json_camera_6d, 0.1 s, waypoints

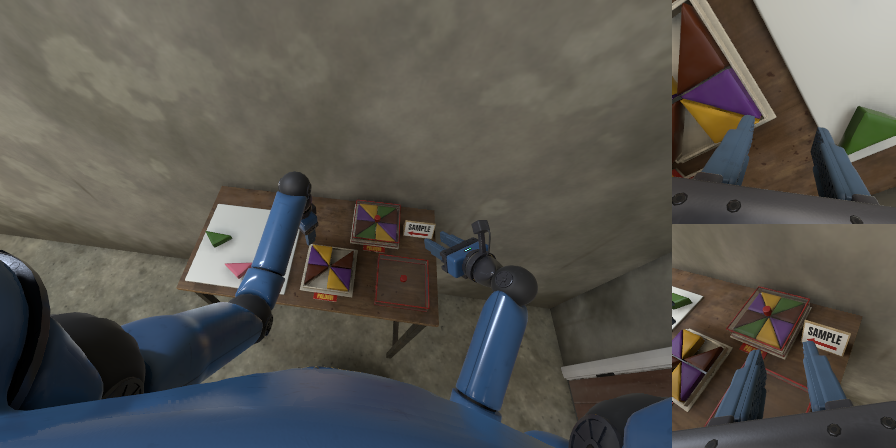R 257 44 752, -35 -32 88, 91 -36 23, 38. L -99 29 905, 0 53 85, -68 -62 39, 56. Base. Camera 855, 0 -53 -85
{"right": {"position": [0.257, 0.044, 0.752], "rotation": [-0.240, -0.878, -0.414, 0.907, -0.355, 0.227], "gripper": 0.038}, "left": {"position": [-0.099, 0.029, 0.905], "rotation": [-0.729, 0.580, -0.363, -0.684, -0.616, 0.390], "gripper": 0.056}, "base": [0.000, 0.000, 0.000]}

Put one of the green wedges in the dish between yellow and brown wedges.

{"right": {"position": [0.258, 0.044, 0.752], "rotation": [-0.240, -0.878, -0.414, 0.907, -0.355, 0.227], "gripper": 0.038}, "left": {"position": [-0.147, -0.008, 0.929], "rotation": [-0.983, 0.154, -0.096, -0.181, -0.834, 0.520], "gripper": 0.056}, "base": [0.000, 0.000, 0.000]}
